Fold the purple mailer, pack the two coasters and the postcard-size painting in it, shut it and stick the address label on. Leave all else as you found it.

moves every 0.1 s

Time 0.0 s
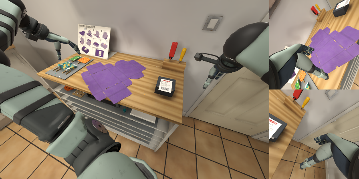C546 R584565328500600500568500573081t513490603i518589604m503590605r489590602e561518240 L413557369500600499432500427081t513510603i518411604m503411605r489410602e420523291 E543546

R500499498 L500499498
R500498498 L500497498
R500494498e499495502 L500493498e500495502
R500488499e500489502 L500488499e499489501
R500482498e500483502 L500483499e499484501
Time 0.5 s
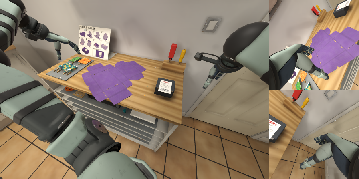C546 R584565328500600500568500573081t513490603i518589604m503590605r489590602e561519240 L413557369500600499432500427081t513510603i518411604m503411605r489410602e420523291 E543546

R500478498e498480501 L500478498e501480502
R500474498e497479502 L500474498e503478503
R500473498e497480502 L500473498e504477503
R500477498e498480502 L501476498e502479503
R500479499e499480502 L500478498e500480502
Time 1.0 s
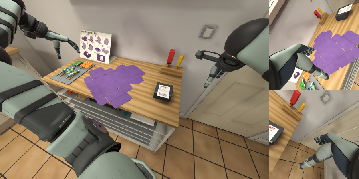C546 R584564328500600500568500573081t513490603i518589604m503590605r489590602e561519240 L413556369500600499432499427081t513510603i518411604m503411605r489410602e421523291 E543546

R500479499e499480502 L500479498e499480502
R500478498e499480501 L500479498e500480501
R500478498e499481501 L500478499e501480502
R500480498e500481501 L500479498e500481502
R500481498e499481501 L500480498e499481502
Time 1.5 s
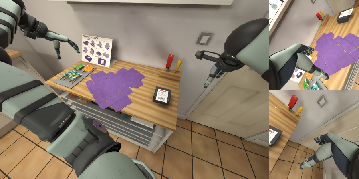C546 R584564328500600500568500573081t513490603i518589604m503590605r489590602e561519240 L413556369500600499432499427081t513510603i518411604m503411605r489410602e421523291 E543546

R500479498e499481501 L500479498e500481502
R500479498e499481502 L500479498e500480502
R500479498e499480502 L500478498e500480502
R500479498e499480502 L501478498e500480502
R500478498e499480502 L501479498e500480502
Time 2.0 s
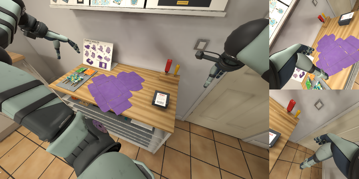C546 R584564328500600500568500573081t513490603i518589604m503590605r489590602e561519240 L413556369500600499432499426081t513510603i518411604m503411605r489410602e421523291 E543546

R500479498e499480502 L500479498e500480502
R500480498e500480501 L500479498e499480501
R500483498e501481501 L500483498e497482500
R500489498e501486502 L500489498e496487500
R500495498 L500495498
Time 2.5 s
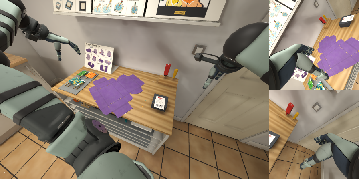C546 R584566328500600500568500573081t513490603i518589604m503590605r489590602e561519240 L413558369500600499432499427081t513510603i518411604m503411605r489410602e420523291 E543546

hold
L501498499
hold
hold
hold
L499500497
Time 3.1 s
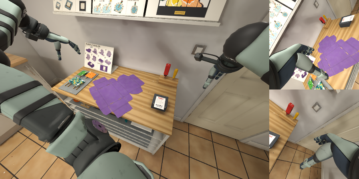C546 R584565328500600500568500573081t513490603i518589604m503590605r489590602e561518240 L413557369500600499432499427081t513510603i518411604m503411605r489410602e420523291 E543546

L498505498499500498500
L496513499498499496500
L495522499497498494500
L495530499495498492500
L496537499494499491500
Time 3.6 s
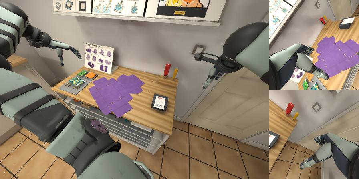C546 R584565328500600500568500573081t513490603i518589604m503590605r489590602e561518240 L412565369507600495434501425081t513510603i518411604m503411605r489410602e415528292 E543546

L500545499493499489500
L507552500491500488500
L515557501489501486500
L524560501489503486500
L536562501488505485500
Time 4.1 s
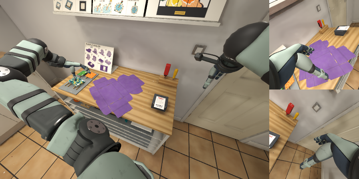C546 R584565328500600500568500573081t513490603i518589604m503590605r489590602e562518240 L417592369530593479434504425081t513510603i518411604m503411605r489410602e406546299 E543546

L548561501487507485500
L560557499487509486500
L572551497488512488500
L581541495489515489500
L588532490490517490500
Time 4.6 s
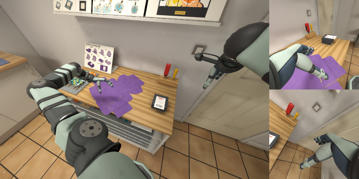C546 R584565328500600500568500573081t513490603i518589604m503590605r489590602e562518240 L454625368545573448421506439081t513510603i518411604m503411605r489410602e410569314 E543546

L592522485491519493500
L593512481494521495500e542523538
L592505478498521498500e545513535
L590499476503522501500e551502533
L583498474508520504500e552495528
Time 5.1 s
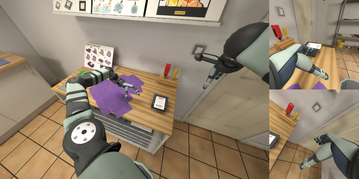C546 R584566327500600500568500573081t513490603i518589604m503590605r489590602e561518240 L503631358524565428404507474081t513510603i518411604m503411605r489410602e431579333 E543546

Re499502503 L572497479513516507500e548486521
L560498487517511508500e543480516
L551497497522505508500e536476510
R499498498 L543496506524500506500e530473505
L536493513524496504500e524473502
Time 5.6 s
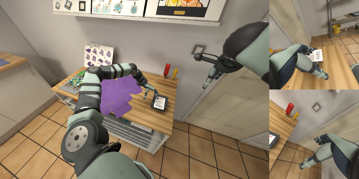C546 R583565327500600500568500573081t513490603i518589604m503590605r489590602e561518240 L532631354502585448400498492081t513510603i518411604m503411605r489410602e452568341 E543546

L531490517523494502500e521473499
L527486517521493500500e518473497
L522484516518493499500e515477496
L518482514516493498500e512478495
L514483512514494498500e510481495
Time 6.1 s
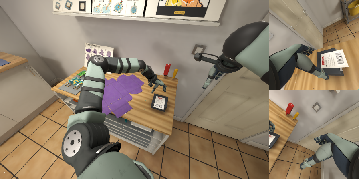C546 R583565328500600500568500573081t513490603i518589604m503590605r489590602e561518240 L548624366505599487402502479081t513510603i518411604m503411605r489410602e460554339 E543546

L510484510512495498500e508484495
L507487508509496498500e506489496
L505491504506498498500e505494498
L503496501503499499500
hold
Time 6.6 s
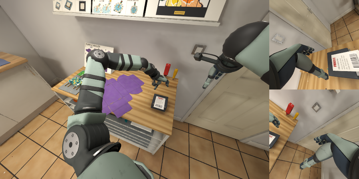C546 R583565328500600500568500573081t513490603i518589604m503590605r489590602e561518240 L552619371508600502404509474081t513510603i518411604m503411605r489410602e463548337 E543546

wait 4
L499498497
hold
L500498498
hold
hold
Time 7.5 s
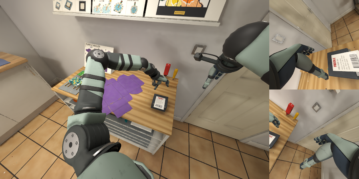C546 R583565328500600500568500573081t513490603i518589604m503590605r489590602e561518240 L551618371508600502404509474081t513510603i518411604m503411605r489410602e462548337 E543546

L500499498
B500502501
B499507503
B498513506
B497520510
B496527513
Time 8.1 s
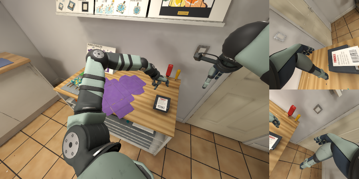C546 R583566328500600500568500573081t513490603i518589604m503590605r489590602e559518241 L551618371508600502404508474081t513510603i518411604m503411605r489410602e461548338 E543546

B495534516
B494539518
B493543520
B493547522
B492552525
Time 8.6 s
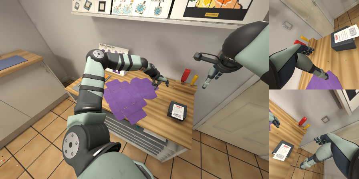C546 R583565328500600500568500573081t513490603i518589604m503590605r489590602e560518240 L551618371508600502404509474081t513510603i518411604m503411605r489410602e462548337 E543546

B491555526
B490557527
B491558527
B491559528
B490560528
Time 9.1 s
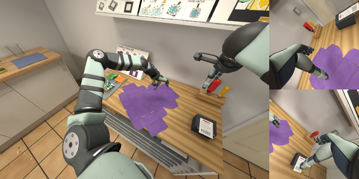C546 R583565328500600500568500573081t513490603i518589604m503590605r489590602e560518240 L551618370508600502404509474081t513510603i518411604m503411605r489410602e462548337 E543546

B490558528
B491557527
B491555526
B492552525
B492549524
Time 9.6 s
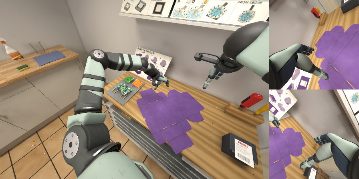C546 R584565327500600500568500573081t513490603i518589604m503590605r489590602e561518239 L552618370508600502404509474081t513510603i518411604m503411605r489410602e463548337 E543546

B493544521
B494539518
B495534516
B496528513
B497521510
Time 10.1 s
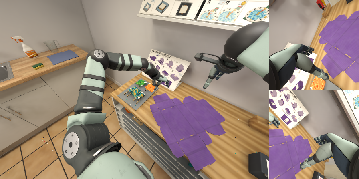C546 R584565327500600500568500573081t513490603i518589604m503590605r489590602e561518240 L552618370509600502404509474081t513510603i518411604m503411605r489410602e462547337 E544546

B498515507
B499508504
hold
hold
hold
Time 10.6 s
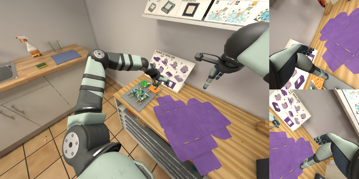C546 R584565327500600500568500573081t513490603i518589604m503590605r489590602e561518239 L552618370508600502404509474081t513510603i518411604m503411605r489410602e463547337 E544546

hold
hold
hold
hold
hold
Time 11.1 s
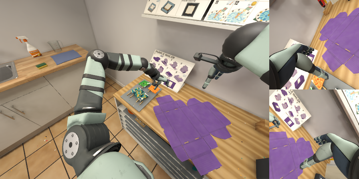C546 R583565328500600500568500573081t513490603i518589604m503590605r489590602e561518240 L551619370508600502404509474081t513510603i518411604m503411605r489410602e463548337 E543546

hold
hold
E493501
E472503
E440506
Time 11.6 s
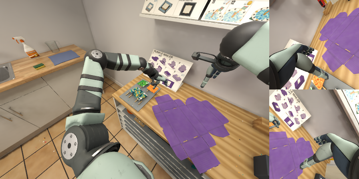C547 R580565330500600500566500575081t513490603i518589604m503590605r489590602e560518242 L546618372508600503405509471081t513510603i518411604m503411605r489410602e459548336 E541546

E408508
E385510
E380511
E391510
E419508
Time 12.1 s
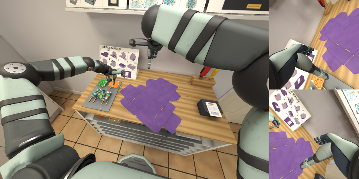C549 R515564357500600500515500599081t513490603i518589604m503590605r489590602e545517271 L464617374506600507435509425081t513510603i518411604m503411605r489410602e409546297 E509549

hold
hold
hold
hold
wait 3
Rt502501500i500501500
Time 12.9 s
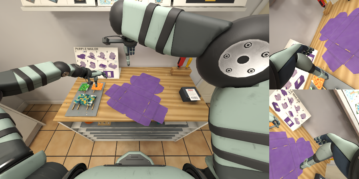C550 R494564357500600500499500600081t513490603i518589604m503590605r489590602e538517278 L441617367505600507448509415081t513510603i518411604m503411605r489410602e400546281 E500550

Rt523515502i501505498m500505499r500502500
Rt545540494i502519490m500516497r499510496
Rt548564477i504527482m500526491r498520490
Rt522576462i504523482m500531483r497522487
Rt492563464m500522484r497521484
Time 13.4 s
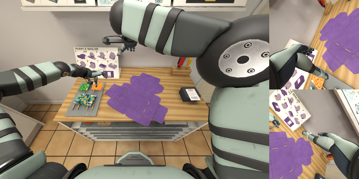C550 R494564357500600500499500600044t568562576i522615587m503621593r487612591e538517278 L441617367505600507448509415081t513510603i518411604m503411605r489410602e400546281 E500550

Ri501504495m500512490
Ri500504496r499507493
Rt491505498i500503497m501502498r499503497
Lt502499500i500499500
Lt523485502i501495498m500495499r500499500
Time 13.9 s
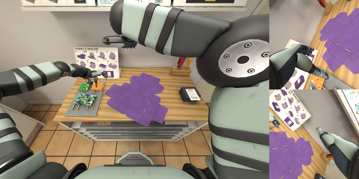C550 R494564357500600500499500600025t546587563i522620582m504628586r485622582e538517278 L441617367505600507448509415081t514509604i518411604m503410605r489410602e400546281 E500550

Lt545460494i502481490m500484497r499491497
Lt548436477i504473482m500474491r498479490
Lt522424462i504477482m500469483r497476485
Lt492437464m500477484r497483488
Li501496495m500488490r498491492
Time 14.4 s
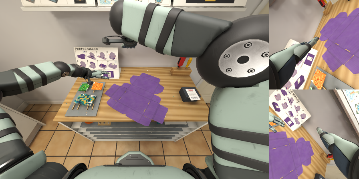C550 R494564357500600500499500600025t546587562i522621582m504628586r485622582e538517278 L441617367505600507448509415031t560422566i522383585m503374589r486384588e400546281 E500550

Lt484485493i500496496m500495495r499493493
Lt491495498i500497497
B499499500
B494496501
B490493502
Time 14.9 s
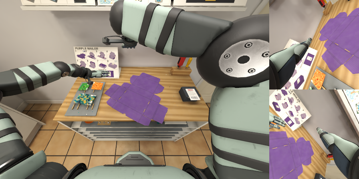C551 R494564357500600500499500600025t546587562i522621582m504628586r485622582e538516277 L442618366505600507448508415025t546413562i522380582m503371586r486379582e400546281 E500550

B491494502
hold
hold
hold
hold
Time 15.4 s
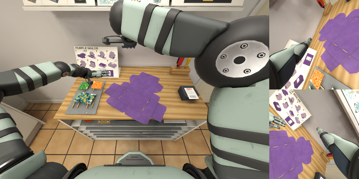C550 R494564358500600500499500600025t546587562i522621582m504628586r485622582e538517278 L441618367505600507448509415025t546413562i522379581m503371586r486379582e400546281 E500550

hold
hold
hold
hold
hold
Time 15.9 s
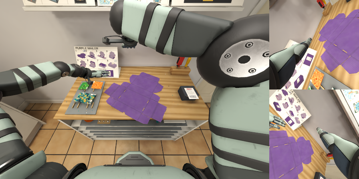C550 R494564357500600500499500600025t546587562i522621582m504628586r485622582e538517278 L441617367505600508448509415025t546413562i522379581m503371586r486379582e399546282 E500550

R503503499 L501503502
R515517493501499500500 L506519509
R528533486 L511536517
R535541483501498501500 L515545522
R535543483501498501500 L515546524
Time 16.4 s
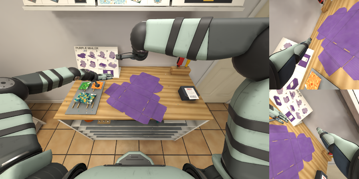C550 R506579352500600502497498600025t546587562i522621581m504628586r485622582e552515279 L446633375505600507448508415025t546413562i522379581m503371586r486379582e405553290 E500550

R532542484501498500500 L512545523
R531541483501498500500 L510545521
R531541483501498500500 L510546520
R532542483501498500500 L511547519501500501500
R533542483501498500500 L510549516
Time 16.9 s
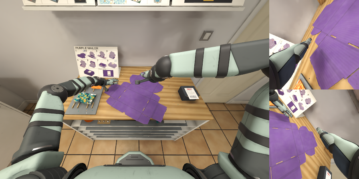C550 R523602344500600504494496600025t546587562i522621581m504628586r485622582e570518282 L452659387504600507447508415025t546413562i522379581m503371586r486379582e421574302 E500550

R534542484501498500500e529519509 L508546513
R534542484501498500500e530522510 L505529506
R532542484501498500500e529523509
R531541483501498500500e529526508
R532541483501498500500e533530505
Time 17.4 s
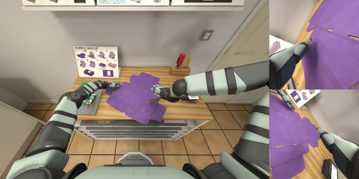C550 R540625336499600506490494599025t546587563i522621581m504628586r485622582e586530286 L453669390504600507448509415025t546413562i522379581m503371586r486379582e429588304 E500550

R532541484e535533502
R532542484501499500500
R532542484502498500500
R532542485 L500499498
R529543487501499500500 L500499498
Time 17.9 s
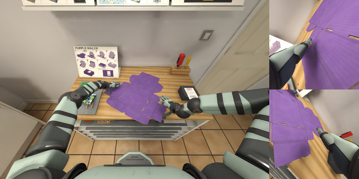C550 R557649329499600508487492599025t546587562i522621581m504628586r485622582e606550283 L453669390504600507448509415025t546413562i522379581m503371586r486379582e429588304 E500550

R525546490
R519548498
R512546505
R504528504
R500509501
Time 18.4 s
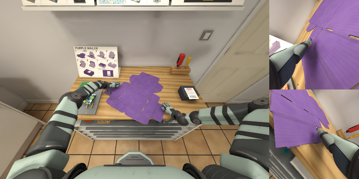C550 R565670329499600508487492599025t546587563i522621581m504628586r485622582e611568283 L453670390504600507448508415025t546413562i522379581m503371586r486379582e429588304 E500550

hold
hold
hold
R500500499500499500500
L499500498
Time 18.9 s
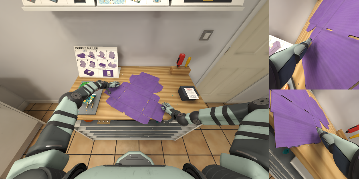C550 R565669329499600509486491599025t546587563i522621581m504628586r485622582e611568283 L453669390504600507448509415025t546413562i522379581m503371586r486379582e429588304 E500550

L498499498
hold
hold
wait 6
R498501499 L500501497
R497505499 L500505495
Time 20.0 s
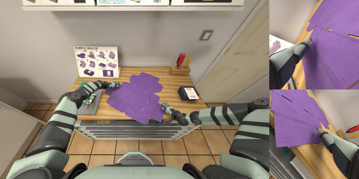C550 R565670329499600509486491599025t546587563i522621581m504628586r485622582e611568283 L453670390504600507448509415025t546413562i522379581m503371586r486379582e429588304 E500550

R497506499 L500507494
R497504499
Rm500499501 L500501498
L500501498
R498500495i501500500m500499502 L502501493m501501501
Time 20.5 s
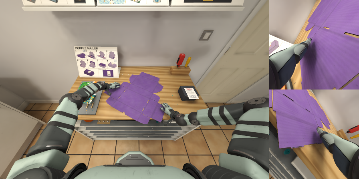C550 R564672329499600509486491599025t546587563i522621581m504629585r485622582e610570285 L453672389504600508448509415025t546413562i522379581m503370585r486379582e429590304 E500550

R495500490m500499501 L505501484
R496501490m500499502 L503501477
R500501494500498500500 L496501474i501500500m501502503
R503500498500496500500m500498503 L490501474
R504500500499495500500 L489501474499500500500r500501501
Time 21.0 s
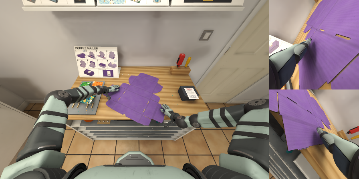C550 R563672326499600509484491598026t546587563i523622580m503631584r485622582e611570284 L453672380505600508448509415026t546413562i522378580m504370584r485378581e419582301 E500550

R505500500499496500500m500496504 L490501474i501501501
R505501500500496500500i500499501m500496505 L490501474
R505501500500496500500i500498501m500496504 L491501474i500501501m501502502r500501502
R505501499499496500500i500499501m500497503 L492501474
R505501500499496499500i500499501m499495505 L492502473499499500500m501503503
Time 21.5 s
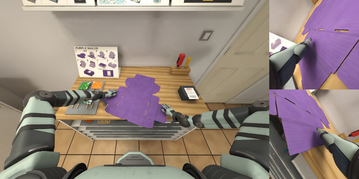C550 R565672327497600509476490597025t546587563i523620581m504629586r485622582e613569282 L448672367505600508448510415026t546413562i523379581m504370584r485377581e408576296 E500550

R505501500499497499500m499498501 L493502473m501504505r500502502
R506501500499497500500m499499500 L494501473i500501501r500503503
R506502499499496500500m498499500 L495501473m500504505r500502502
R506502500498496500500m498499499 L495502472m500503504r500501500
R506501500498496500500m497499499 L496502472499499501500m500503503
